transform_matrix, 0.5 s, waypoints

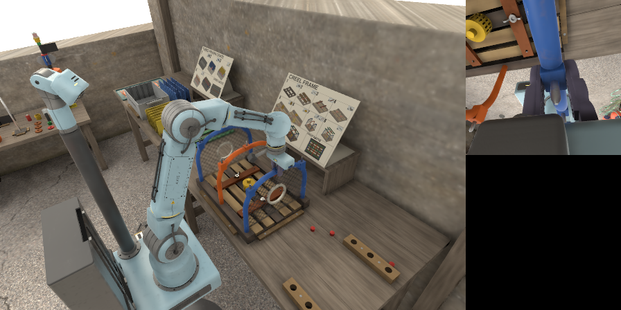R 511 -6 278, 0 1 -100, 1 -100 -1, 21. Base. Camera -10 -622 950, 39 70 -60, 84 -54 -8
matrix: 1.000 0.015 0.004 0.511 0.015 -1.000 0.006 -0.006 0.004 -0.006 -1.000 0.278; gripper: 0.021
base: 0.000 0.000 0.000

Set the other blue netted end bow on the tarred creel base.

matrix: 1.000 0.015 0.004 0.511 0.015 -1.000 0.002 -0.005 0.004 -0.002 -1.000 0.277; gripper: 0.038
